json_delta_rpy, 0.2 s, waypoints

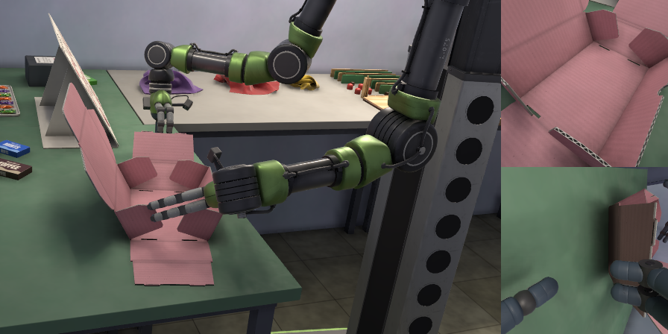R 480 -284 58, -1 82 -57, 0 57 82, 45, tips 0 -32 129, 12 30 130, -12 30 130. L 470 108 84, 41 -73 -54, -87 -50 1, 126, tips 0 102 127, 12 -102 129, -12 -103 128. Base. Camera 704 1233 650, -27 -88 -38, -96 24 13

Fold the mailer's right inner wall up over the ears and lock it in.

{"right": {"position": {"x": 0.1, "y": -0.1, "z": -0.2}, "thumb": {"thumb_x": 0.0, "thumb_y": 0.4, "thumb_z": 0.0}, "index": {"index_x": 0.0, "index_y": 0.2, "index_z": 0.2}, "middle": {"middle_x": 0.0, "middle_y": 0.1, "middle_z": 0.0}}, "left": {"position": {"x": 6.4, "y": -5.2, "z": -2.3}, "rotation": {"roll": 0.0, "pitch": 0.0, "yaw": -0.7}, "thumb": {"thumb_x": 0.0, "thumb_y": 0.8, "thumb_z": -0.5}, "index": {"index_x": 0.0, "index_y": 0.1, "index_z": 0.1}, "middle": {"middle_x": 0.0, "middle_y": -0.3, "middle_z": 0.0}}, "base": {"forward": -0.1, "left": 0.1, "turn_left": 0.0}}
